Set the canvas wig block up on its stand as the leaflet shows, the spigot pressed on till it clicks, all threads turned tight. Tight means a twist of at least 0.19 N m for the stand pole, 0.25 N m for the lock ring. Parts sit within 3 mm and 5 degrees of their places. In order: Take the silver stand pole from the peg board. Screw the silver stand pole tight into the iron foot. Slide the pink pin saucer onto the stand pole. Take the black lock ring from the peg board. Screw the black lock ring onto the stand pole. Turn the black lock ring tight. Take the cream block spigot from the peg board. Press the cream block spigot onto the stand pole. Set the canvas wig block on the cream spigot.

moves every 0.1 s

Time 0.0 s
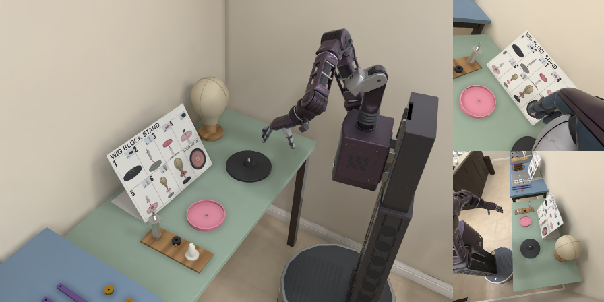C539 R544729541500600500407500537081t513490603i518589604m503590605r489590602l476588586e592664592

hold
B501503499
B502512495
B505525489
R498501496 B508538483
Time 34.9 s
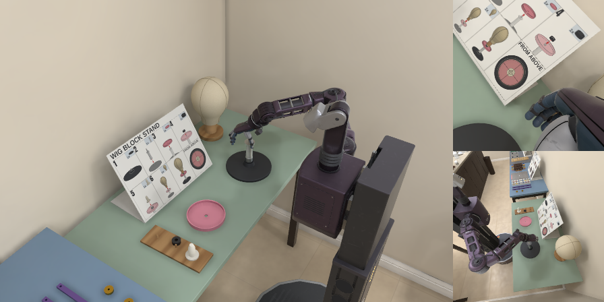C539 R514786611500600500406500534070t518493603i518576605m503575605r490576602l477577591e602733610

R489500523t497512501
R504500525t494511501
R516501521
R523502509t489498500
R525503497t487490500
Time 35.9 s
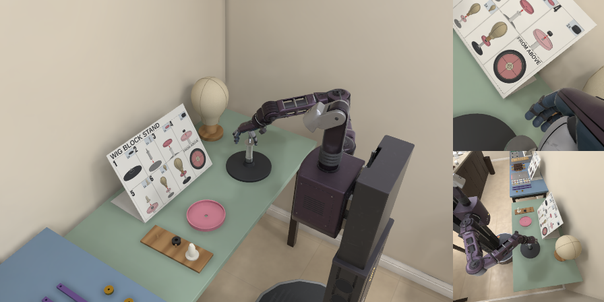C539 R519787612500600500406500534070t503493602i518576605m503575605r490576602l477577591e607734609

R474500502t511504501
R479500515t505509501
R489500523t498512501
R504500524t495511501
R516501521t490507501
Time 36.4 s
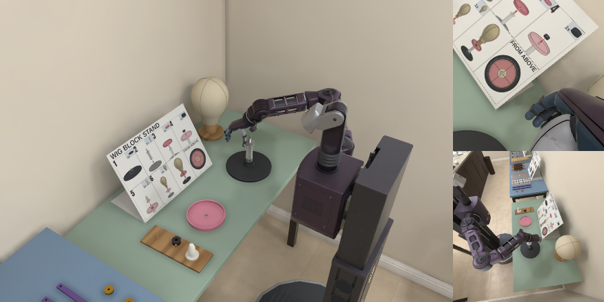C539 R511786617500600499406500534057t527506603i518576605m503575605r490576602l477577591e600734610

R524502511t488499501
R526503498t485490501
R522504485t484482500
R513504475t490475500
R497503473t500476499
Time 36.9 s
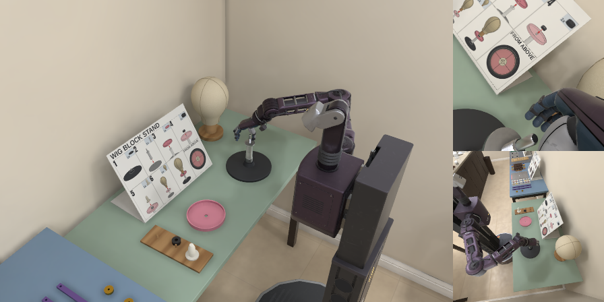C539 R521787617500600500406500534056t501507603i518576605m503575605r490576602l477577591e609734609

R484500478t507486499
R477500490t510494500
R475499502t512502502
R480499514t507510502
R489500523t499515502
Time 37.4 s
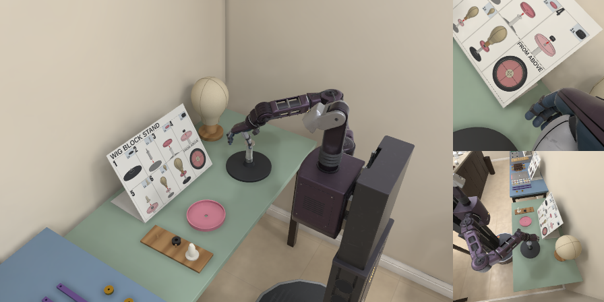C539 R513787612500600500406500534075t519488602i518576605m503575605r490576602l477577591e601734610

R503501525t494514502
R515502522
R524503511t486500501
R527504499t484491500
R522504485t484483500
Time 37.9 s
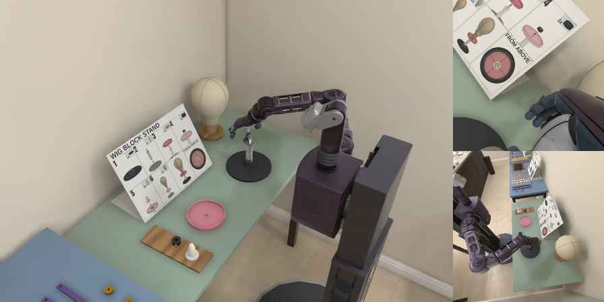C539 R516786620500600500406500534041t518522603i518576605m503575605r490576602l477577591e606734609

R514504477t491476500
R505502480t500479500
Rt507488500
Rt508495500
Rt508500500
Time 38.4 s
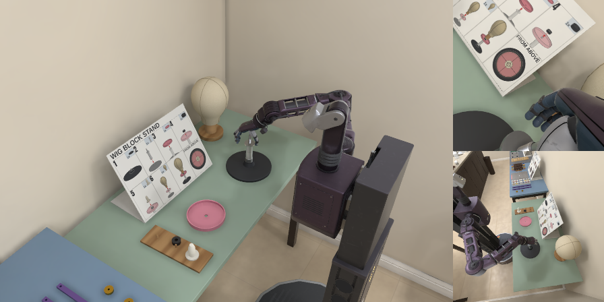C539 R521787614500600500406500534067t505496602i518576605m503575605r490576602l477577591e610735609

R500500499t506504501
R502499497500498500500t504507502
R505497496500493500500t503507502
R507496495500489500500t501508502i500498500m501499500r500494500l500495501
R509495495500488500500t501521500i499490500m501495500
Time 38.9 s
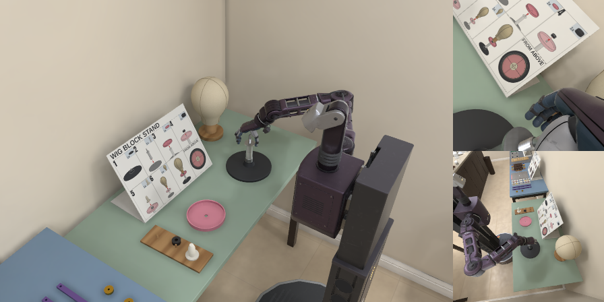C539 R523787613500600500403500526061t513502604i518576605m503575605r490575602l477576591e612735608

R507496495500490500500t501532496i499483499m500490499r500494500l500494501
Rt503543487i499475496m500486498r500495500l500496500
R500499498500498500500t504539485i500480496m500488498l500497500
Rt505542480i500473492m500485497r500492500l500492500
Ri500472492m501484497r500490500l500491500
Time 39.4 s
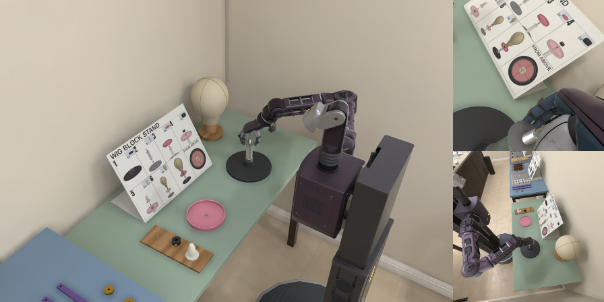C539 R525786612500600500401500516036t513517604i518566605m503566604r490566602l477568592e614734607

Ri499471491l500492500
Rt504541480
hold
hold
R498499499500501500500
R498499499500506500500
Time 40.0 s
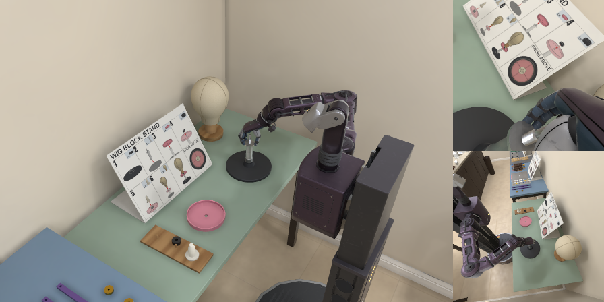C539 R525786612500600500402500517036t513516605i517565605m503565605r490558602l477560592e614734607

R498499499500511500500
R498499499500521500500
R497499499500528500500
R497499500500529500500
R498499500500524500500
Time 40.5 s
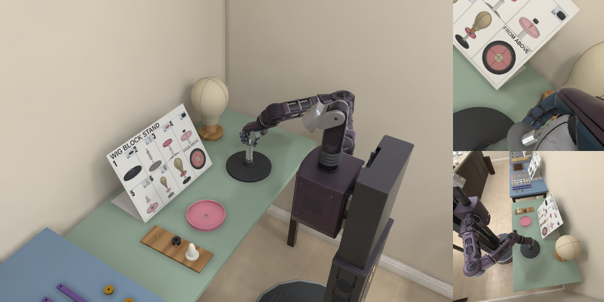C539 R525786612500600499413500550036t512516605i517565605m504565605r490558602l477560592e612735608

R498499500500521500500i499473492
R498499500500521500500
R498499500500521500500
R498499500501521500500
R498499500501520500500e484497503
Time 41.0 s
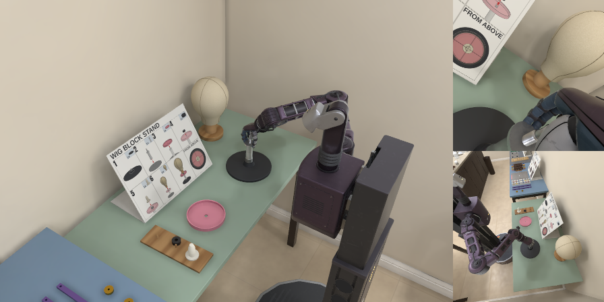C539 R525786612500600500436500577036t512516604i517565605m504565605r490558602l477560592e606736609

R498499500500520500500e483493503
R498500500500520500500t508543480
R499500500500521500500r500494498
R499500500500522499500e472459499
R500499501500521499500t511543479m500484495e471457496
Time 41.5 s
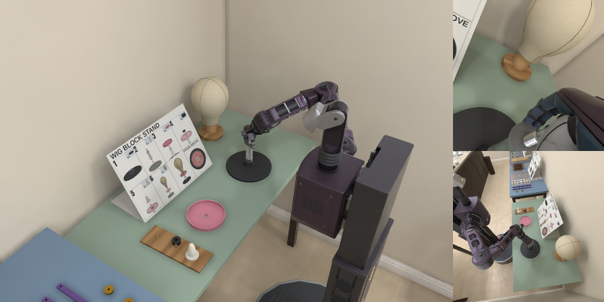C539 R524786612500600499469501595036t508516604i517564605m504565605r489557602l477560592e596726610

R500499501500516500500e478469495
R500500499500496500500t513543479r501497499e506508501
hold
hold
hold
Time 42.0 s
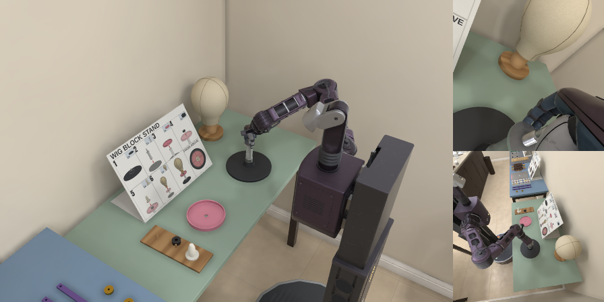C539 R524786612500600500468500595036t512516604i517564605m503565605r490556601l477560592e594724610

hold
Rt507532488i500481495m500489497r500499500
Rt502510498i500494499m500497499e498495499
Rt500499500i500501500m500501500r500501500l500501500
R499498498t500497500i499504500m500503500r500504500l500504500
R499493499t501495500i499505500m500505500r500507500l500507500e500494499
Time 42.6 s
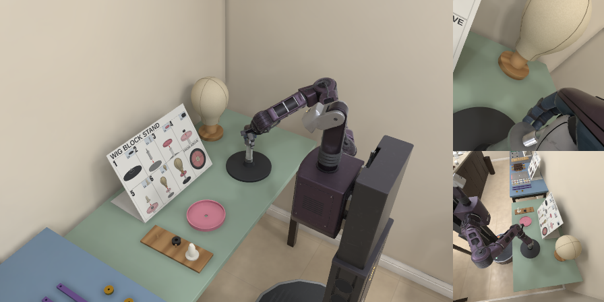C539 R524786612500600500468500595040t511514604i518566605m503566605r489557602l477560592e594722609

R499485499t502489499i500510500m500510500r500515500l500512500e501487498
R499473498t501492500i500506500m500508500e502478496
R498464495t501497500i501500500m500501500r500508500e502472494
R493466488i500497500m500496500e493471492
R486477480t500505500i500496500r500497500l500498500e481470490
